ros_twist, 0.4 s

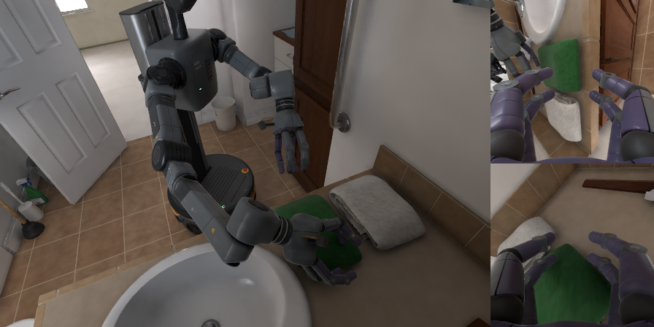R 854 -612 69, 78 28 -57, 3 -92 -40, 56, tips 22 -37 176, 22 37 176, -22 39 176, -22 -39 176. L 658 -395 110, 32 -63 -71, -44 56 -70, 66, tips 22 43 176, 22 -43 176, -22 -43 176, -22 42 176. Camera 804 -967 675, -35 65 -68, 91 40 -9

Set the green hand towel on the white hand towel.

right_twist: {linear: {x: -0.063, y: 0.065, z: 0.000}, angular: {x: 0.00, y: 0.00, z: 0.00}}
right_gripper: {position: 0.056}
right_thumb: {thumb_x: 0.000, thumb_y: 0.000, thumb_z: 0.000}
right_index: {index_x: 0.000, index_y: 0.000, index_z: 0.000}
right_middle: {middle_x: 0.000, middle_y: 0.000, middle_z: 0.000}
right_ring: {ring_x: 0.000, ring_y: 0.004, ring_z: -0.001}
left_twist: {linear: {x: 0.000, y: 0.000, z: 0.000}, angular: {x: 0.00, y: 0.00, z: 0.00}}
left_gripper: {position: 0.066}
left_thumb: {thumb_x: 0.000, thumb_y: 0.000, thumb_z: 0.000}
left_index: {index_x: 0.000, index_y: 0.000, index_z: 0.000}
left_middle: {middle_x: 0.000, middle_y: 0.000, middle_z: 0.000}
left_ring: {ring_x: 0.000, ring_y: 0.000, ring_z: 0.000}
